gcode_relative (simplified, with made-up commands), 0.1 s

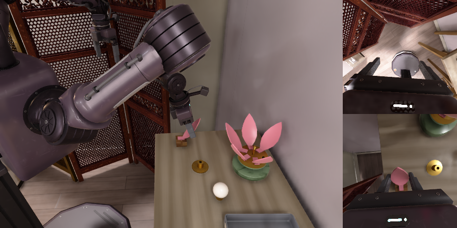R 442 -317 63, 20 -23 -95, -77 -64 0, 49. L 480 147 236, 0 0 -100, 0 -100 0, 110. Base. Camera -110 -655 577, 65 51 -57, 60 -80 -3

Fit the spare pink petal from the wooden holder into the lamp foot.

T1 G91 G1 X0.1 Y-0.9 Z6.0 A0.0 B0.0 C0.0 S46.0
